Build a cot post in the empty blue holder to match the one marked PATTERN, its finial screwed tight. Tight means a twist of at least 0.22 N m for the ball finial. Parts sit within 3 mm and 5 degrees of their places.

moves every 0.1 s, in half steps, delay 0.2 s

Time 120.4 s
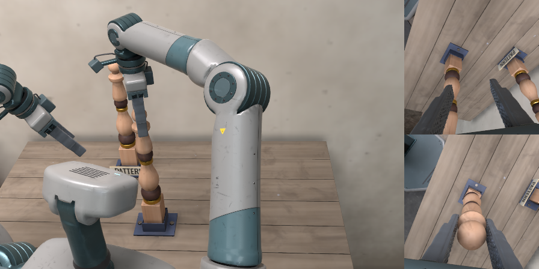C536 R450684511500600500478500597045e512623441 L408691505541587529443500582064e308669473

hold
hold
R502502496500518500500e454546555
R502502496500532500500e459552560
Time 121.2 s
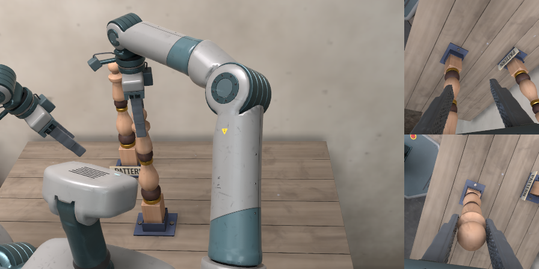C536 R450684510500600499491501600046e513624442 L408691505541587529443500582064e308669473

hold
R504502497502504501532
hold
hold
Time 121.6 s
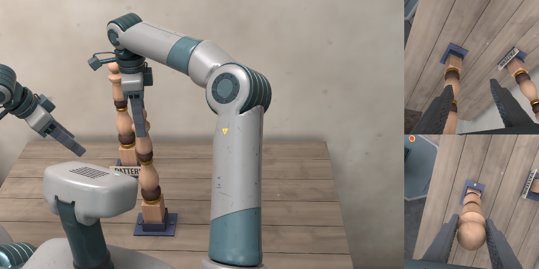C536 R450684511500600500492500600066e513624442 L408691505541587529443500582064e308669473

hold
R502496496500502500500
R502478496
R503452495
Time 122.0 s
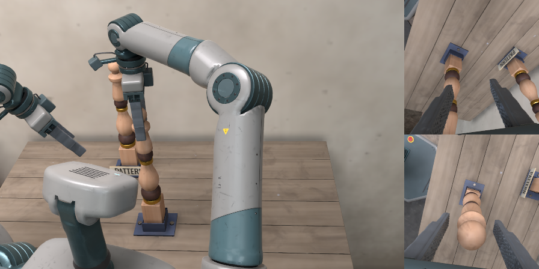C536 R450684511500600500493500600078e513624442 L408691505541587529443500582064e308669473

R505420489499500497500
R507398481
R516390459
R524398434500500500500
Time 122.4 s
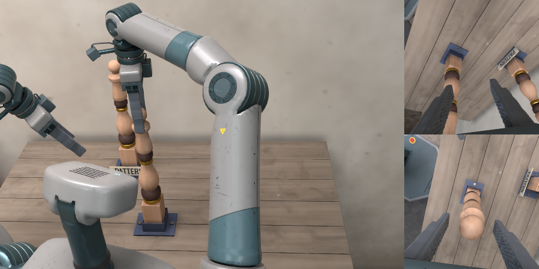C536 R451674510500600500494500600078e510622440 L408691505541587529443500582064e308669473

R534424410e483492489
R540454397e505488482
R539482405e507494490
R529494425
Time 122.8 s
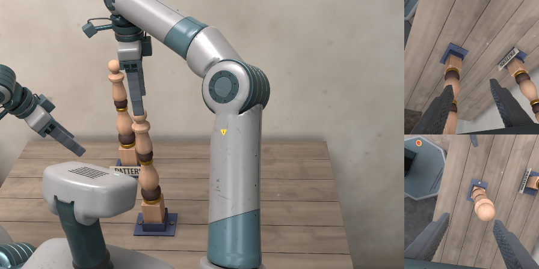C536 R455659499500600501494499600078e514616431 L408691505541587529443500582064e308669473

R519498454
R508500475499500502500
hold
hold
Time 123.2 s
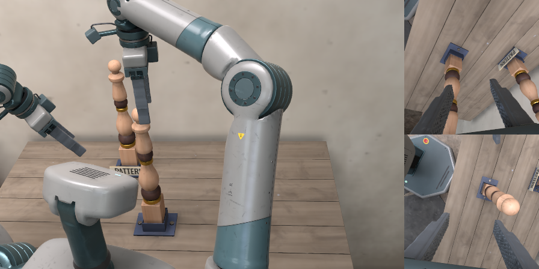C536 R458658490500600500494500600078e521613424 L408691505541587529443500582064e308669473

hold
hold
hold
hold
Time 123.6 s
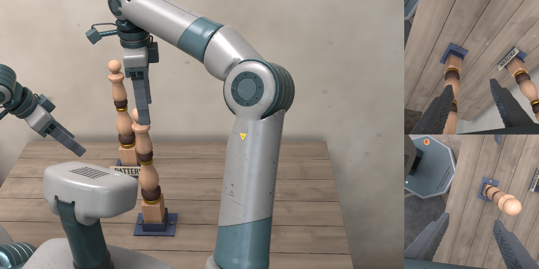C536 R458658489500600500494500600078e521613424 L408691505541587529443500582064e308669473

hold
hold
hold
hold
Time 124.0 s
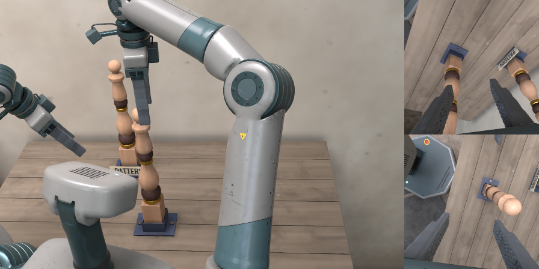C536 R458658489500600500494500600078e521613424 L408691505541587529443500582064e308669473

hold
hold
hold
hold
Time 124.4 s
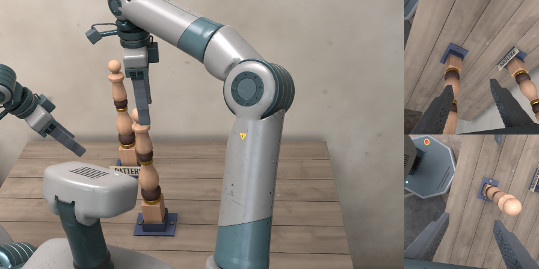C536 R458658489500600500494500600078e521613424 L408691505541587529443500582064e308669473

hold
hold
hold
hold
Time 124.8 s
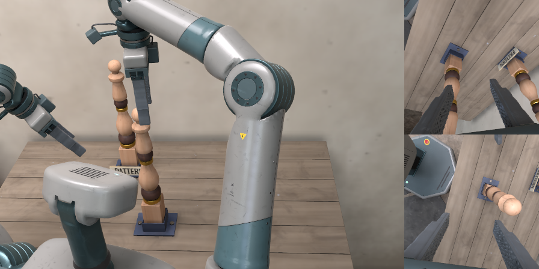C536 R458658489500600500494500600078e521613424 L408691505541587529443500582064e308669473

done
